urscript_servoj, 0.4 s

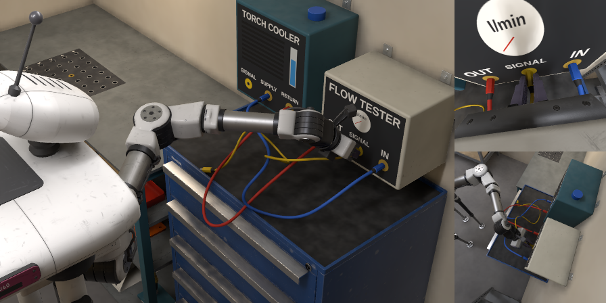R joints -43 104 87 93 116 64 -61, 938 -34 1106, 74 2 -67, 3 -100 1, 14. Torso joints 665. Base. Camera -179 -977 2143, 49 65 -58, 79 -62 -2
servoj([-0.7573, 1.8167, 1.5265, 1.6193, 2.0232, 1.1158, -1.0671])
rq_move(223)
set_torso([0.665])
set_base([0.000, 0.000, 0.0000])

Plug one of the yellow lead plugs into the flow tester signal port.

servoj([-0.7628, 1.8147, 1.5264, 1.6270, 2.0478, 1.1041, -1.0813])
rq_move(254)
set_base([0.000, 0.000, -0.0004])
